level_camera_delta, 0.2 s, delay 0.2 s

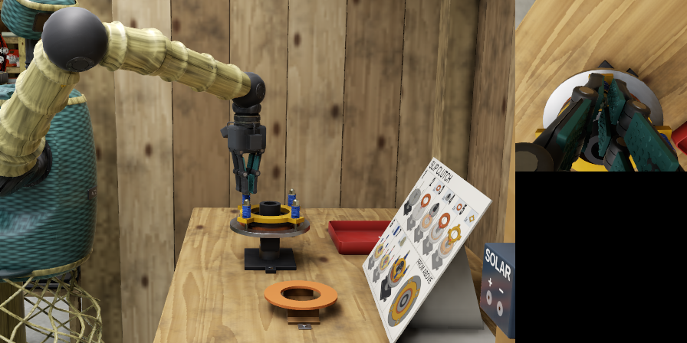R -24 339 1579, 0 100 -1, 89 1 46, 8. Base. Camera 512, 0 19 98, 100 -1 0

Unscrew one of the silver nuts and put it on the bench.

R501498500500399500492 B500500500
